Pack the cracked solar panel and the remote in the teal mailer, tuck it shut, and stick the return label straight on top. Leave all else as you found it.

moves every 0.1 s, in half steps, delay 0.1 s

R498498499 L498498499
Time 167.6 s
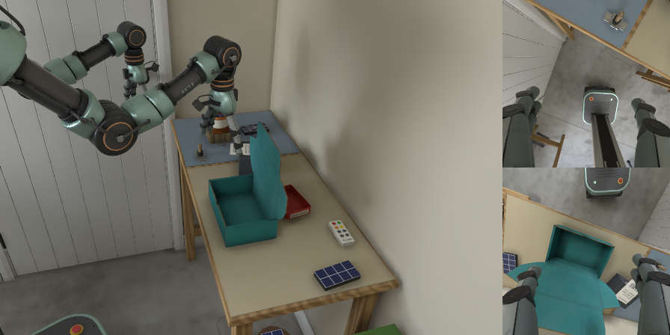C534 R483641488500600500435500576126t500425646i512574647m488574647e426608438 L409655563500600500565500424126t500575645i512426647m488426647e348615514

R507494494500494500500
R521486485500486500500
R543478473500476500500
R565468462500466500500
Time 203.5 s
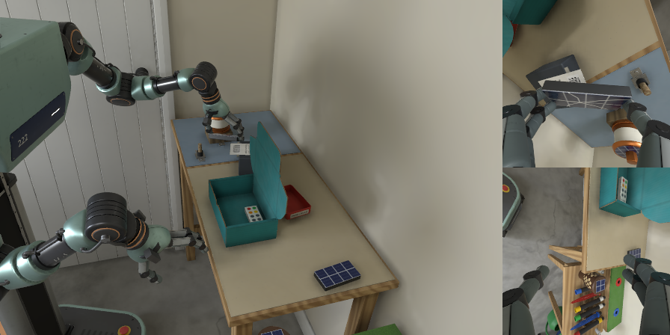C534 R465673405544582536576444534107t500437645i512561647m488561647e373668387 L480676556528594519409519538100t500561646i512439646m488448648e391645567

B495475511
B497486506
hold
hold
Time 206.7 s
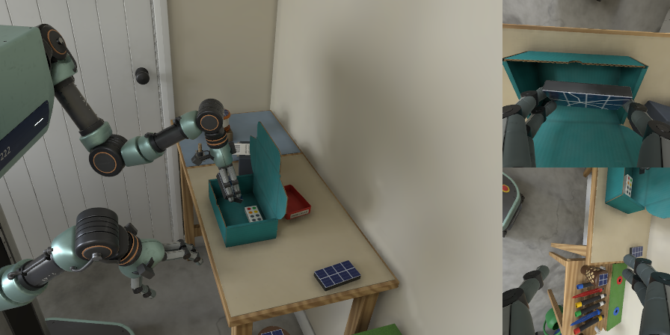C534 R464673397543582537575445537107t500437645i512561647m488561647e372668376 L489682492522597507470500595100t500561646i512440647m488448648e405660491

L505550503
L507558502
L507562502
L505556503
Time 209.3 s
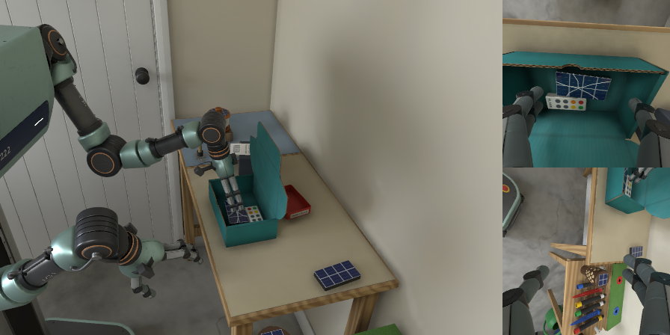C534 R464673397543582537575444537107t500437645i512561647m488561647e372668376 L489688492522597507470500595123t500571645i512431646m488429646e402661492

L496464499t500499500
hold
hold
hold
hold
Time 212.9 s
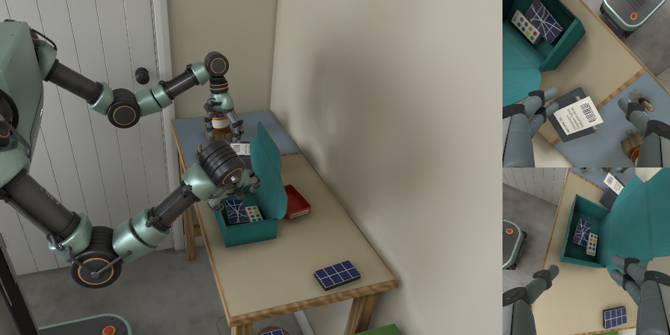C534 R497658451509579561581459542072t500452646i512541647m488541647e426658393 L483670547512598482414520547084t500554646i512453647m488453647e404642530

R573442536520518532500t500509500i500488500m500488500 L547446497462462503500t500492500i500512500m500512500
R571444538518516531500t500509500i500488500m500488500 L541448484462462503500t500491500i500512500m500512500
R570442543518516531500t500512500i500494500m500494500 L538446470460462506500t500491500i500512500m500512500
R563448540517516529500t500512500i500495500m500495500 L533444459460462506500t500491500i500510500m500510500
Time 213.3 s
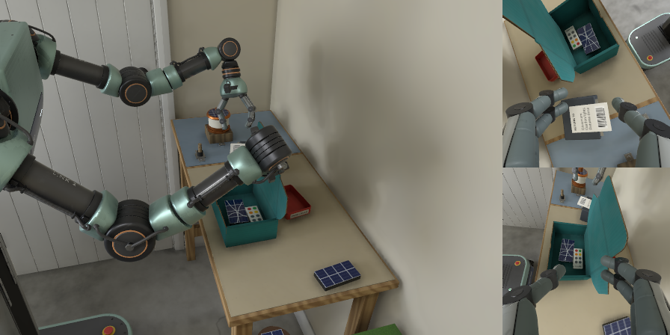C534 R513645460498571571594476526047t500463646i512527647m488527647e444644399 L493658545517589458404525514060t500545646i512468647m488468647e411627538

R548460529513512521500t500501500 L530444447462462505500t500489500i500505500m500505500
R529472518510508514500t500503499i500494499m500494499 L526442438462460505500t500488500i500503500m500503500
R512486507t500504500i500499500m500499500 L525442432460462504500t500488500i500502500m500502500
R500494500500502502500t500506499i500497499m500497499 L521448435462464505500t500497499i500504499m500504499
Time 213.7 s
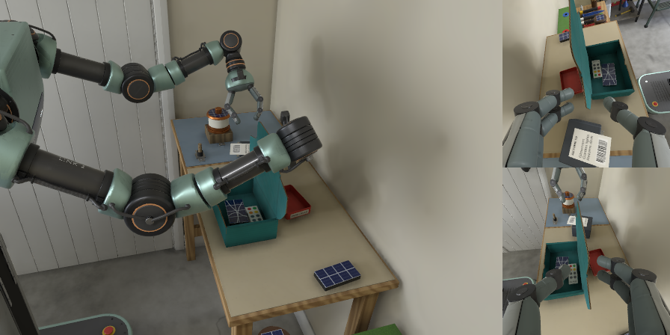C534 R522638466494563577598489517035t500470645i512522647m488522647e453630403 L501646533529575441404520478039t500531646i512475647m488475647e413624538

Rt500511497i500493498m500494498 L515458451470472505500t500497499i500501500m500501500
Rt500501500i500501500m500501500 L510470467480482503500t500495499i500503500m500503500
Rt500499501i500504501m500504501 L504486485490492500500t500489498i500506499m500506499
R498500500 Lt500499500i500501500m500501500
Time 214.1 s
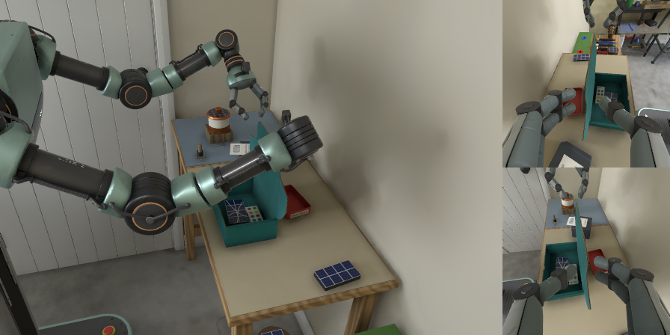C534 R522638466494564577598489517026t500477644i512520646m488520646e454630403 L505638523538564433410511459030t500525645i512478646m488478646e412628535

Lt500502501i500497501m500497501
Rm500501500 Li500496501m500496501
hold
hold
R496496499
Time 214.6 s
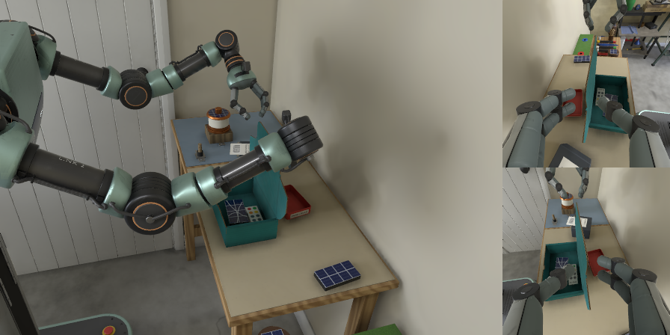C534 R522638466494564577598489517032t500475645i512524647m488524647e454630403 L505638523539563433410511458031t500525646i512477647m488477647e412628535

hold
hold
hold
R496504507t500505500i500495500m500495500 L500504492500498500500t500495500i500506500m500506500
R494512516 L504512483
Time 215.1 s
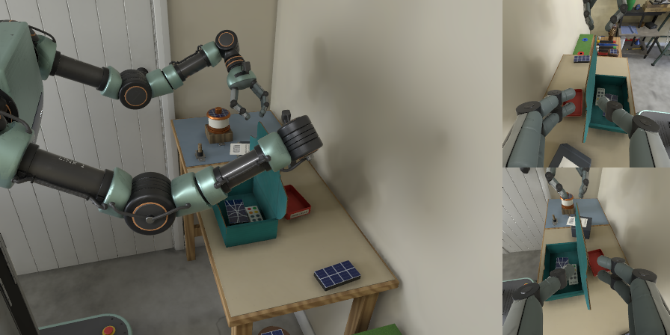C534 R522638466494564577598489517032t500475645i512524647m488524647e454630403 L505638523538563433410511458031t500525646i512477647m488477647e412628535

R494522526502500500500t500505500i500495500m500495500 L507522471t500495500i500506500m500506500
R494528532t500505500i500495500m500495500 L510526467502500500500t500495500i500506500m500506500
R494526532t500505500i500495500m500495500 L511526469t500495500i500506500m500506500
R494520526500500498500t500505500i500495500m500495500 L510520473t500495500i500506500m500506500
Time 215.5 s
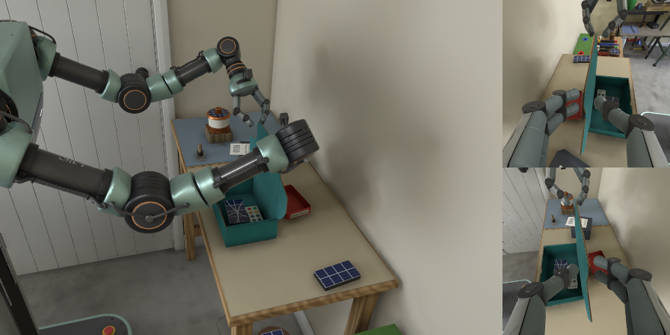C534 R521642472494563577598489517020t500481645i512518647m488518647e452631406 L507642518539564433410511458018t500519646i512483647m488483647e413630531

R496512515t500505500i500495500m500495500 L504512485500498498500t500495500i500506500m500506500
R496504507t500504500i500495500m500495500 L501504494t500495500i500506500m500506500
Rt500505500i500494500m500495500 Lt500495500i500506500m500506500
Rt500505500i500494500m500495500 L497498497t500495500i500506500m500506500
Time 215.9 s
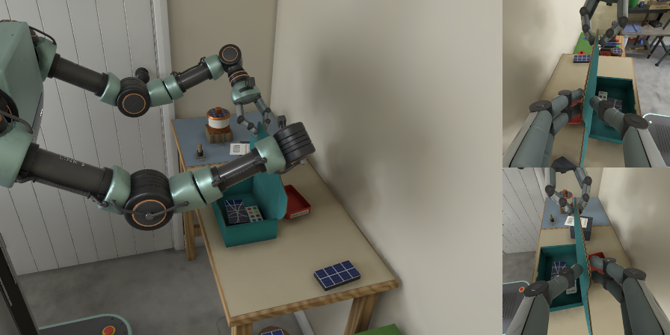C534 R521646476494563577598489517008t500487645i512512647m488512647e451632409 L509646515540563434410511457005t500513646i512490647m488490647e413632528

R491500496504500491500t500505500i500494500m500495500 L491498496504500491500t500495500m500504499
R484500494507500480500t500499500i500495500m500495500 L482500494507500480500t500495498i500504498m500505498
R473502490510500467500t500504498i500495498m500497498 L473502490510500467500t500490494i500508495m500508495
R467504490514500455500t500510495i500492495m500494496 L467504490514502455500t500486492i500512493m500511494
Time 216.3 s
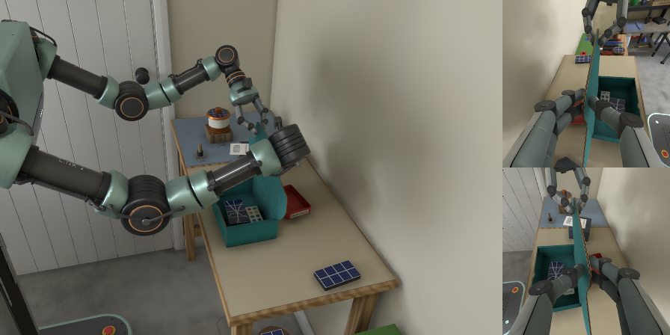C534 R520646475498561579597481517001t500490646i512508648m488508647e448636408 L508646514544562436412519457000t500510646i512493648m488494647e410636527

R467506490515500451500t500515493i500489494m500492495 L467506490515502451500t500487493m500510495
R471508491515500451500 L471508493515500451500m500509496
R475510492517500451500i500488494 L476510494517500451500i500513494
R480512493515498451500t500512494i500487494 L478514495517502451500
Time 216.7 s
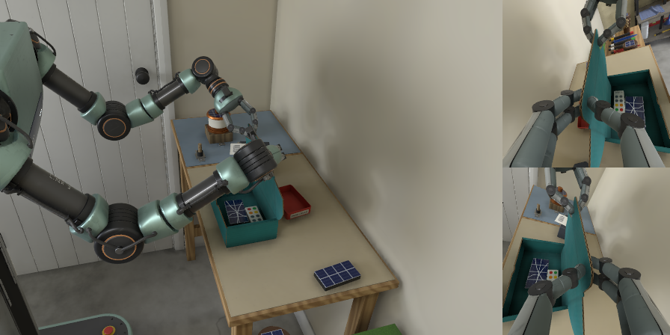C534 R514647473518550585584448512000t500492645i512508647m488506646e434652402 L502647512564550441424552462000t500509645i512492647m488495646e396652524

R480516493510496448500i500485493m500493497 L480518495519504452500
R484520494506492449500 L483522496524508455500
R486524495504490450500 L485526497526510456500t500489495i500516493
R491526496500492451500 L489528498529508460500
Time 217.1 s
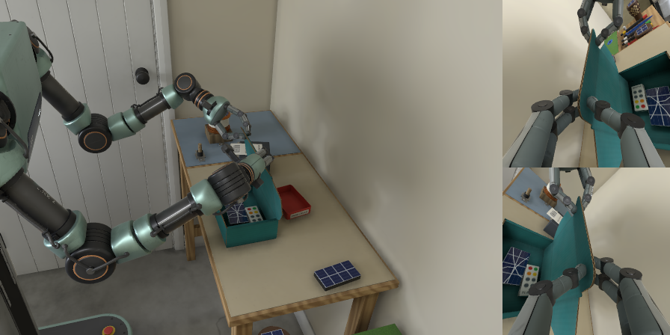C534 R509649472531532589558419509000t500493644i512510647m488506646e422660397 L497649510577532445447581474000t500508644i512491647m488495646e383660520

R493528498498494449500 L494530499531508459500
R495528497497494447500 L494530499531506459500
R496526499498496449500 L494530501531504459500
R498526499498498449500 L496530501531502459500
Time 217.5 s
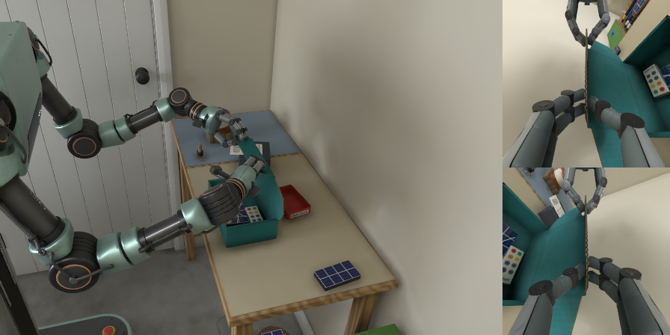C534 R508654472536519591523403511000t500492645i512508646m488507646e414664395 L496654510582519446475597496000t500509645i512493647m488495646e375664518

R500526500497500447500 L499530502531498459500
R502526501497504447500 L502530501531496459500t500488494i500512494
R504526501500506449500 L505528503531496459500
R507524502500506451500i500488495 L505526505531494459500
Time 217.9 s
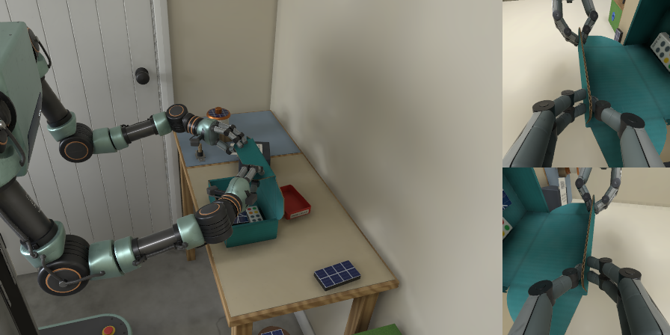C534 R508659472541505591485402512000t500492645i512507646m488507646e409666394 L496659510586505449505598519000t500509645i512494646m488494646e370666515

R507520502499508455500 L507524504526492465500
R507518502499508461500 L507522504523492470500
R504510501498506476500 L505514503514494482500
hold
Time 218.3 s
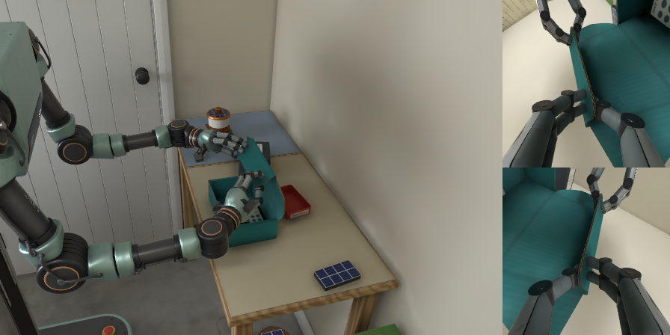C534 R509663472545490589454412513000t500491645i512507646m488507646e407666396 L497663510588491453530587539000t500510645i512493646m488494646e370666513

hold
L499504502500500500500
hold
hold
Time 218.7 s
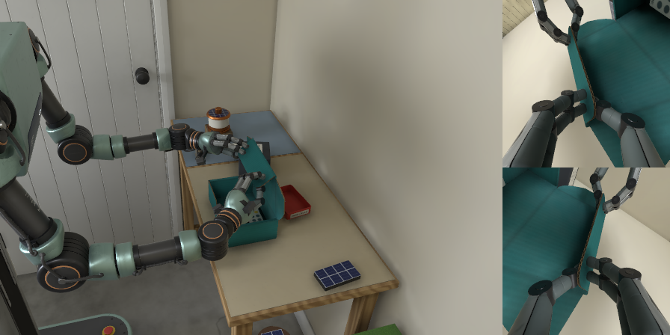C534 R510663472545489588451414514000t500491645i512507646m488507646e407666397 L497663510588489454532585541000t500510645i512494646m488494646e370666513

R498494499498496519500t500510495i500491496m500495498 L499500502494504516500t500490495i500509497m500507497
R495486497497492538500t500504499i500497499m500498500 L497496505485508530500t500496498i500503499m500502499
R495478495497492548500t500499500i500501500m500501500 L495488503477508539500t500501500i500499500m500499500
R495474495499494554500t500498500i500503500m500502500 L494484501472506544500t500502500i500498500m500499500
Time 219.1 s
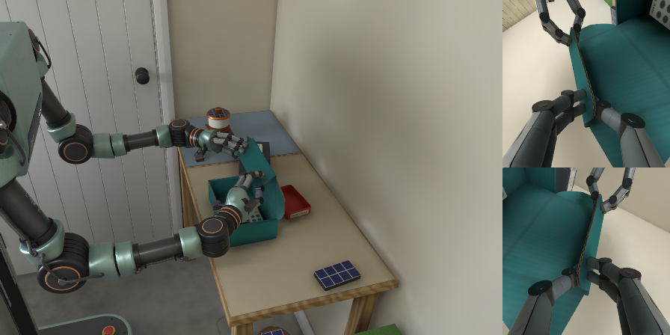C534 R509662472544496590463408514000t500490646i512507646m488507646e408666396 L497662511587495452525590535000t500510645i512493647m488493647e370666514

R498470499500496558500t500497499i500504500m500503499 L496478501470504546500t500504500i500498499m500499499
R500470500502496557500t500497499i500505500m500504500 L498476500470502544500t500505500i500497499m500498499
R502470501502498557500t500488499i500512500m500512500 L502474501470502544500t500512500i500488499m500487499
R504472501502502557500t500490500m500511501 L505476503470500544500t500509500i500486499m500485499
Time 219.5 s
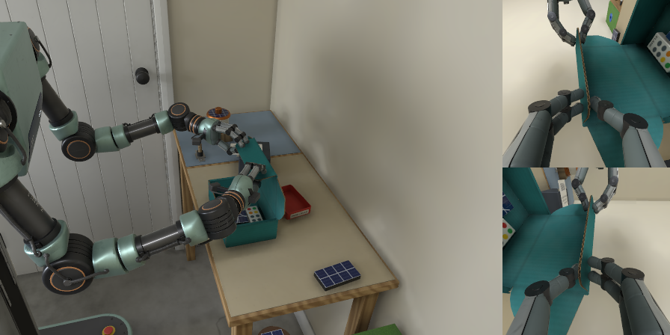C534 R509657472538513591502401514007t500487645i512511646m488510645e412665395 L496658511585511448495599513008t500514645i512489647m488489647e372665517

R505472495501504553500m500509501 L507472504469498543500t500506500i500487500
R503470485499506548500i500504501 L503472505471496540500i500496500m500496500
R495472470498506535500 L489472513477496532500i500501501m500501501
R491476457496504528500 L474472521483496525500
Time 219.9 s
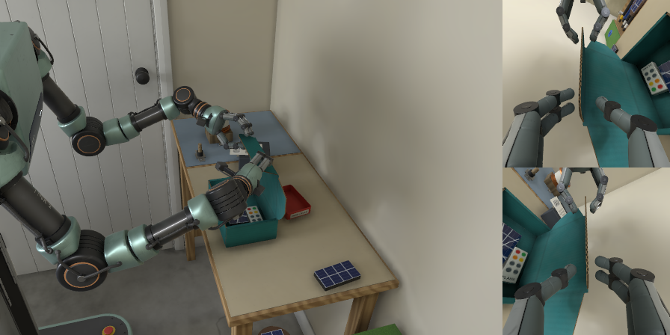C534 R510652470533527590540409513027t500477645i512521646m488521647e419662394 L498654512579526445464593491030t500523646i512475646m488476646e379662520

R500486459489506531500 L470478530489494523500i500502500
R515496470482508537500 L479486532492494527500m500501500
R528506479477510543500 L494496532493492537500i500501500
R535512483475510547500 L508504533494492545500
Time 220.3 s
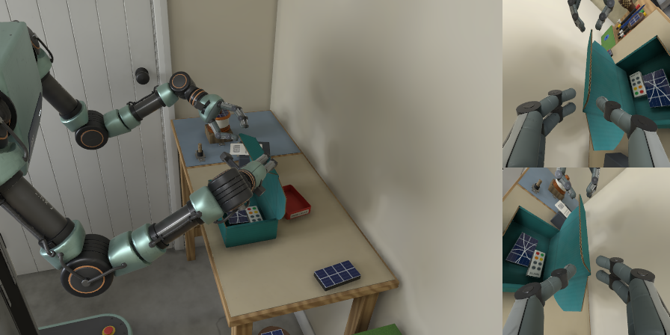C534 R511649462529542586561423517028t500477645i512522647m488522647e426658389 L493650517576536445447583481028t500523646i512477646m488478647e379660528

R535514483473510550500 L516510531495492548500
R535512481471512548500 L518512531496490550500
R535512483472512546500 L515510529496488550500
R533510484474510545500 L516510531496490552500
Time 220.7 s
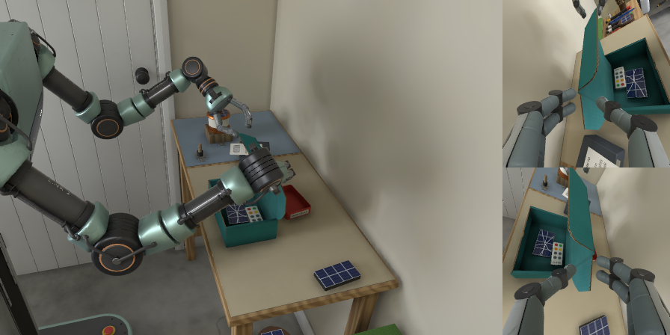C534 R519653458515566573586455523028t500477645i512522647m488522647e440648396 L496652525562558448423558473028t500523646i512478647m488478647e391652532

R524508488478508536500 L518512531496490550500
R517504492485506524500 L517510529497490548500
R505502495493504512500 L509506520498492535500
L503502512499496523500
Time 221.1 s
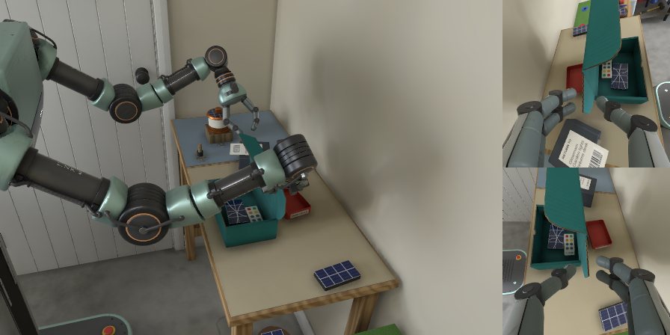C534 R525656455499579561596484523028t500477645i512522647m488522647e451634402 L499656532540576450410524465028t500523646i512478647m488478647e406638534

L499500504499498513500
hold
hold
L498498500
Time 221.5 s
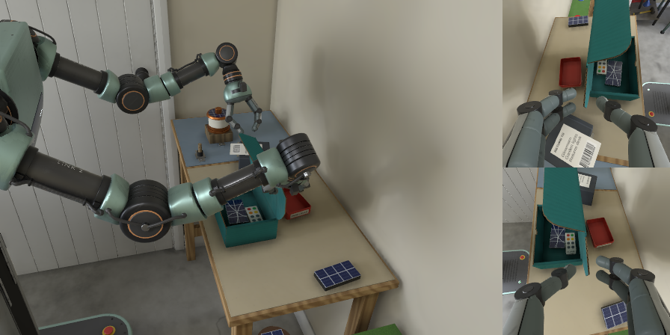C534 R525656455498580560596486522028t500477645i512522647m488522647e452633402 L500657534532580449408513463028t500523646i512478647m488478647e410632535

hold
hold
R499504504t500505500i500494500m500495500 L499504494t500495500i500505500m500505500
R498512511 L503512489
R496522517t500505500i500494500m500495500 L508520482500498498500t500495500i500505500m500505500
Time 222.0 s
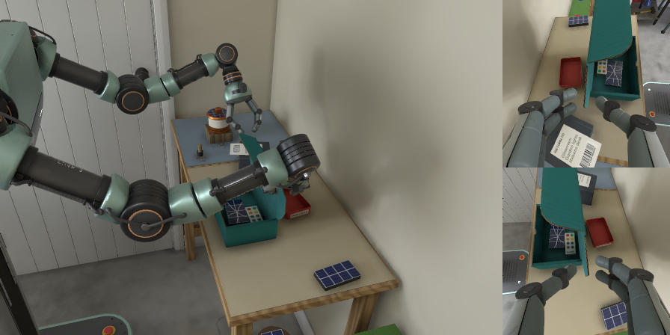C534 R525657456498580560596486522023t500479645i512519647m488520647e452633402 L500658533532580450408514463023t500520646i512480647m488480647e410632534

R495528522t500505500i500494500m500495500 L509526477t500495500i500505500m500506500
R497530521t500505500i500494500m500495500 L509528477t500495500i500505500m500506500
R498524517t500505500i500494500m500495500 L508522482500500498500t500495500i500505500m500506500
R497514511t500505500i500494500m500495500 L503514487t500495500i500505500m500506500
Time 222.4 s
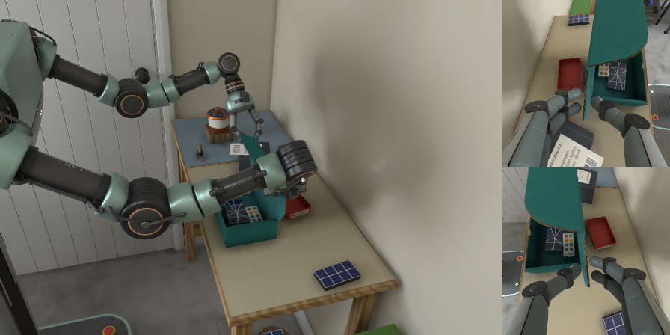C534 R525663460498580560596486522011t500485645i512512647m488514647e450634405 L503663529533580450409514462011t500514646i512486647m488486647e410634531

R495504505t500505500i500494500m500495500 Lt500495500i500505500m500506500
R494498501499502502500t500505500i500494500m500494500 L497498497500496500500t500495500i500505500m500506500
R494498499499508504500t500505500i500498499m500494500 L495498497499490502500t500495500i500506500m500505500
R489498498498522509500t500503499i500495498m500498499 L490498494496478509500t500497499i500502499m500503499
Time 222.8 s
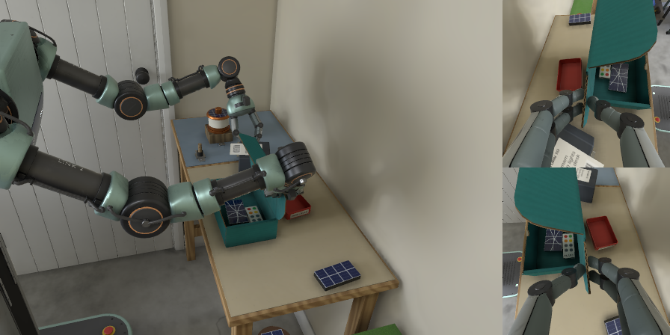C534 R525665461498580560597487521000t500490646i512507648m488508647e450634406 L503665528535579450410514460001t500509646i512491647m488492648e410635530

R483498498499534515500t500509495i500491495m500493496 L485500491493466514500t500491496i500506497m500508496
R481498498500540518500t500515492i500487494m500488494 L483500490489460515500t500485492i500510495m500514493
R482498500502542518500t500516491i500487494m500486493 L483498490487458514500t500484491i500511495m500516492
R482498502504542517500m500485493 L487498489484460512500t500483491i500511495m500518492
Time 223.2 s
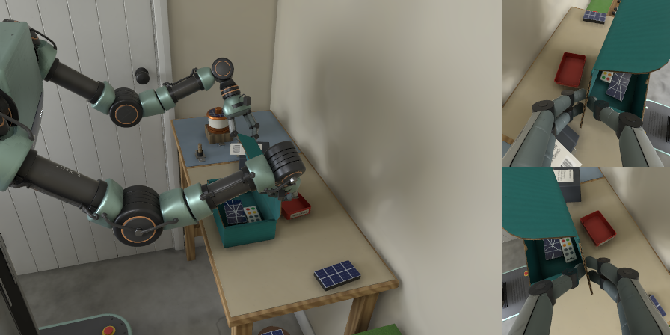C534 R522665461504580559600498495000t500492645i512505646m488509647e446640405 L501665526539580455422503438000t500507645i512494646m488491647e406640528

R481498505507542519500t500515492 L488500486484458512500t500484492
R482498509509540518500m500484493 L490500484482458511500
R482498511510540516500 L489500482482460509500
R482498513512542516500 L491500480479460507500
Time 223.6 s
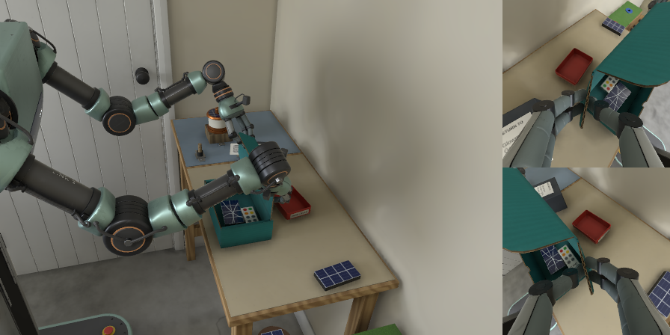C534 R519665461513579560593512465000t500492645i512505646m488509647e441646405 L499665524546579459445489417000t500507645i512494646m488491647e402646525

R483500514514542515500 L493502479479458505500
R483500516516540515500 L495502479478458501500
R485500516517540512500 L497502480480460501500
R486500518517542510500 L499502480481458498500
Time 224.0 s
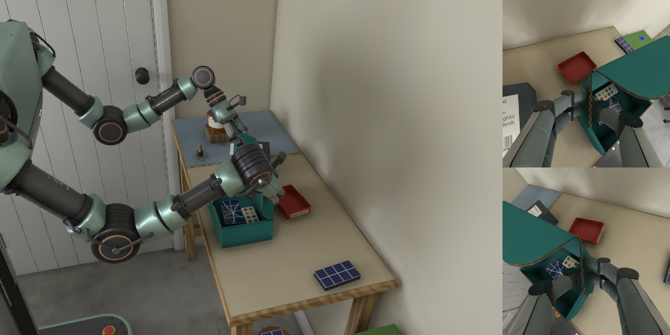C534 R516665463524575562576525440000t500492645i512506647m488508646e434652405 L497665521556574464474474407000t500508646i512494646m488493647e396652521

R488500519516540508500m500487495 L501502479483460496500m500515493
R486502518515536503500 L499504480486464493500
R481504513515532492500 L493506479491468488500
R470512503515518478500 L479514480500484473500
